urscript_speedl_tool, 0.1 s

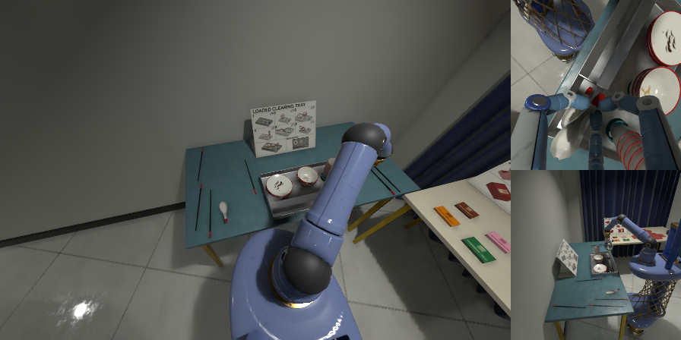R 399 704 457, -39 91 -10, -27 -1 96, 12, tips 0 -18 132, 11 6 132, -11 6 132. Base. Camera 1602, 0 78 63, 100 0 0

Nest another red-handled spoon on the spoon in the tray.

speedl(in_tool([-0.057, 0.003, 0.111, 0.04, 0.08, -0.03]), a=5)
rq_move(240)
set_thumb([0.000, 0.000, 0.000])
set_index([0.000, 0.000, 0.000])
set_middle([0.000, 0.000, 0.000])
set_base([0.000, 0.000, 0.00])
